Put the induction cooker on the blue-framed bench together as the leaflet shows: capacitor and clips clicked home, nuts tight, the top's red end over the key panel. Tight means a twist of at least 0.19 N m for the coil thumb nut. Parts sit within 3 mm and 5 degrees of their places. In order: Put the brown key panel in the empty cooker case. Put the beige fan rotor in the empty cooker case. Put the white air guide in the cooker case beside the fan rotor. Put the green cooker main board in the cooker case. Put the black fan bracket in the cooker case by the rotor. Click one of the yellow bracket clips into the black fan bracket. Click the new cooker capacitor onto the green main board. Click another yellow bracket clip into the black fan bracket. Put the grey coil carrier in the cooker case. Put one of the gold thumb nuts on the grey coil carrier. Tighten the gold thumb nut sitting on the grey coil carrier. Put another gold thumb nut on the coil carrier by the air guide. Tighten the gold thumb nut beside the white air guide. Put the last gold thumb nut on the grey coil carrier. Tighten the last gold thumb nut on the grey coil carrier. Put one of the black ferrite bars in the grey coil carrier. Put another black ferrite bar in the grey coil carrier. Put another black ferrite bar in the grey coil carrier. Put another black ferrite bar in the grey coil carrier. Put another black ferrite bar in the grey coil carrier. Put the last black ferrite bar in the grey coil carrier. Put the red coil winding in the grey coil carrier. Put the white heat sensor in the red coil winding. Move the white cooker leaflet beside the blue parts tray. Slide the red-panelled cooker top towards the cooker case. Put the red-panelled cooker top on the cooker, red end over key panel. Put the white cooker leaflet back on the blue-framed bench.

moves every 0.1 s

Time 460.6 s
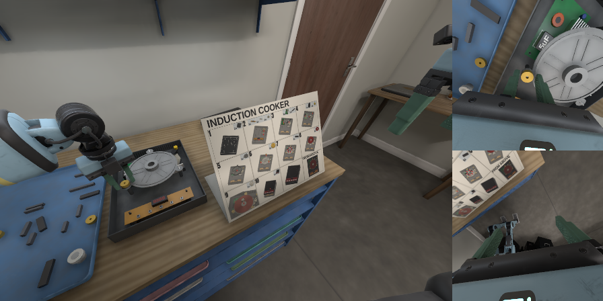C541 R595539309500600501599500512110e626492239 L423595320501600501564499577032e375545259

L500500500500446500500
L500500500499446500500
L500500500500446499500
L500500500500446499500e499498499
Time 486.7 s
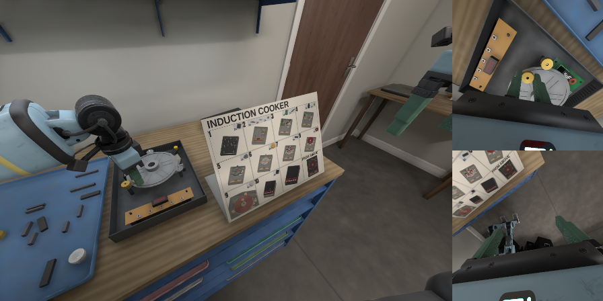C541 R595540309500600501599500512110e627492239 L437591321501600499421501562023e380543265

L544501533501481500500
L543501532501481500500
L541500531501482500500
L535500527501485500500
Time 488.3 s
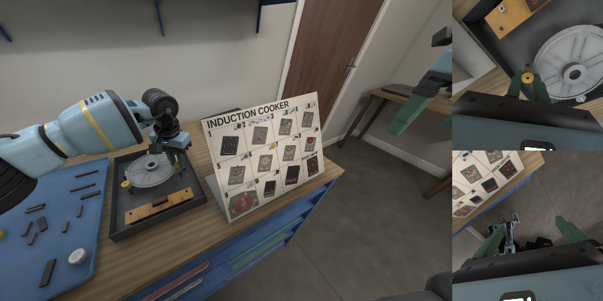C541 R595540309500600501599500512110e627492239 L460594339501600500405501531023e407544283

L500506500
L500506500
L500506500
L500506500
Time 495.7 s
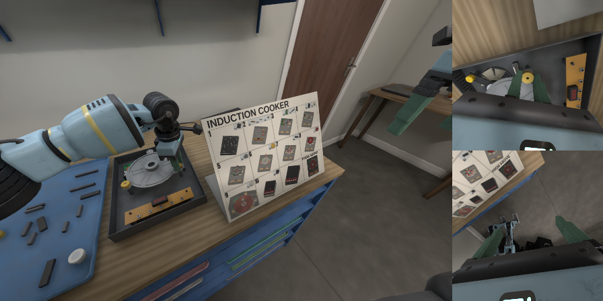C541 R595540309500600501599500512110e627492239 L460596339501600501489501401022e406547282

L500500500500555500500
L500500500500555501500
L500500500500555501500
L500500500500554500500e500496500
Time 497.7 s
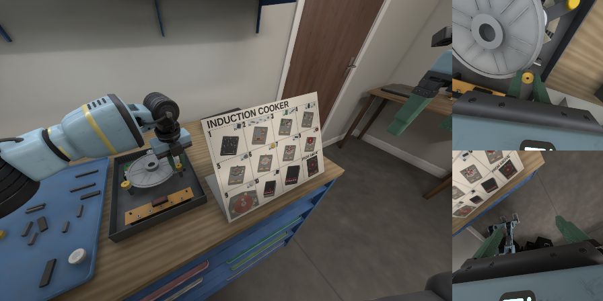C541 R595540309500600501599500512110e627492239 L460596339501600501586499551022e406546282

L500500500500554501500
L500500500500554501500
L500500500500555501500
L500500500500551501500
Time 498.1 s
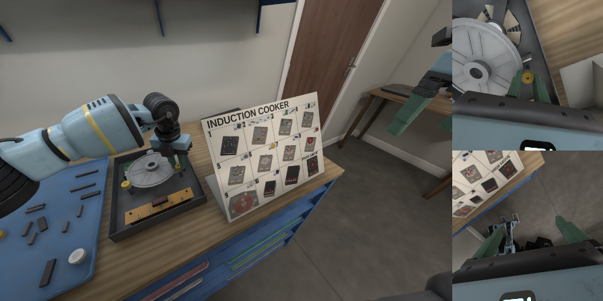C541 R595540309500600501599500512110e627492239 L460596339501600501596499473022e406546282

L500500500500532501500
hold
hold
L500500500500500500500
hold
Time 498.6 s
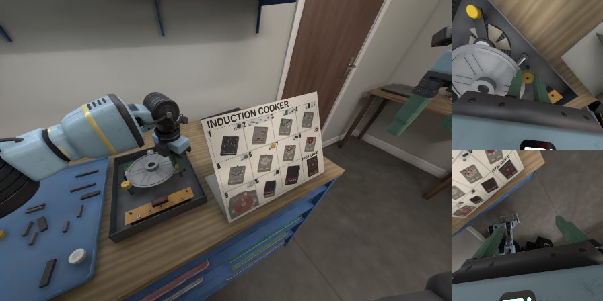C541 R595540309500600501599500512110e627492239 L460596339501600501585499447022e406546282

L500500500500496500510
L500500500500478500500
L500500500500457500500e500497500
L500500500500448500500
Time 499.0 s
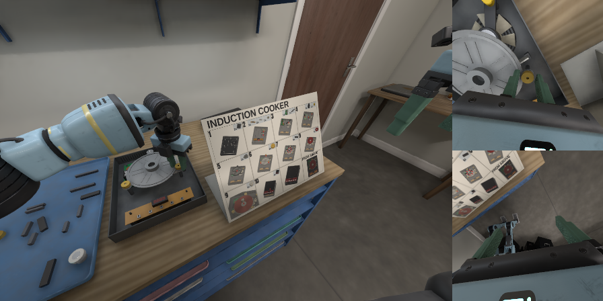C541 R595540309500600501599500512110e627492239 L460596339501600501597499477032e406545283

L500500500500446500500
L500500500500446499500
L500500500500446499500
L500500500500445499500
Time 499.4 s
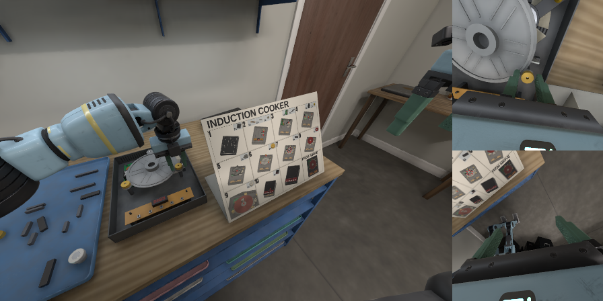C541 R595540309500600501599500512110e627492239 L460596339501600501584499554032e406545283

L500500500500445500500
L500500500500446500500
L500500500500446500500e499498499
L500500500500446499500
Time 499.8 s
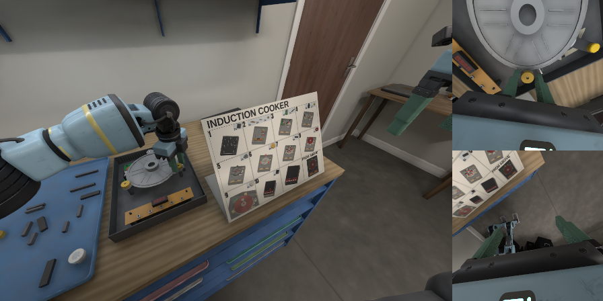C541 R595540309500600501599500512110e627492239 L460596339501600500518499598032e407546283

L500500500500446499500
L500500500500446500500
L500500500500445500500
L500500500500445500500
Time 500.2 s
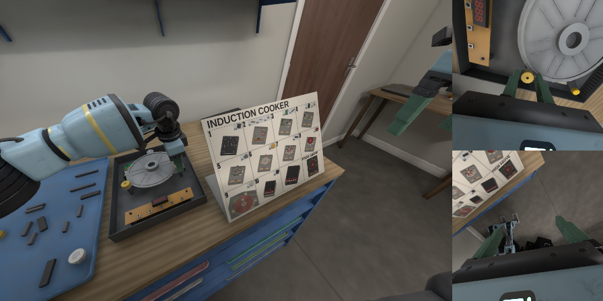C541 R595540309500600501599500512110e627492239 L460596339501600501441500581032e406546283

L500500500500446500500
L500500500500446500500
L500500500500446499500e498498499
L500500500500446499500
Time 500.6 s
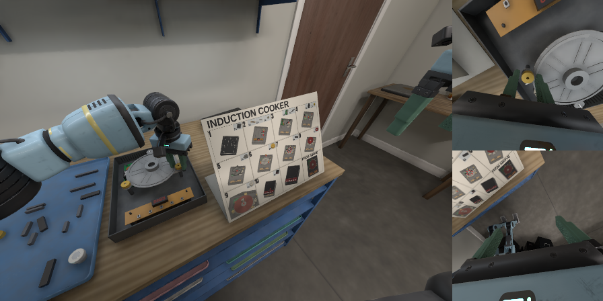C541 R595540309500600501599500512110e627492239 L460596339501600501401501513032e406546282

L500500500500446500500
L500500500500446500500
L500500500500446500500
L500500500500445500500
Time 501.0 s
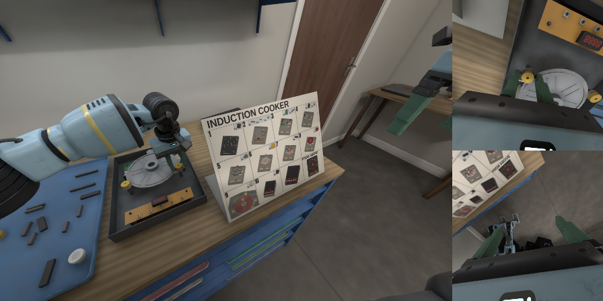C541 R595540309500600501599500512110e627492239 L460596339501600501422502437032e406546282

L500500500500445500500
L500500500500446500500
L500500500500446499500e500498500
L500500500500446499500
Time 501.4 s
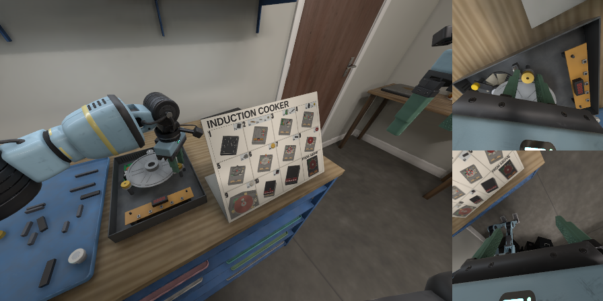C541 R595540309500600501599500512110e627492239 L460596339501600501493501400032e406546282

L499500500500449500500
L500501500500468500500
hold
hold
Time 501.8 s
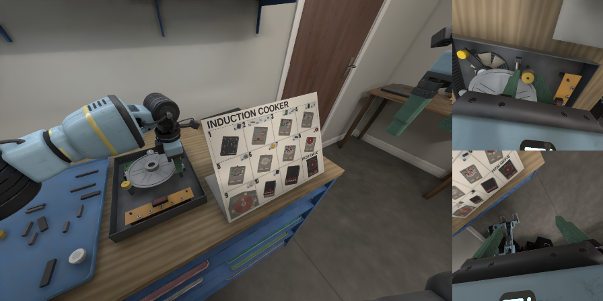C541 R595540309500600501599500512110e627492239 L460597339501600501540501409032e406547282

L500500499500500500468
hold
hold
L500500500
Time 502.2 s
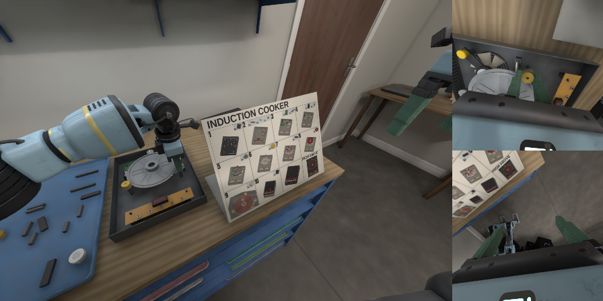C541 R595540309500600501599500512110e627492239 L460597339501600501541501409023e406547282

L500500500499504500500
L500500500499523500500
L500500500500543500500
L500500500501552500500
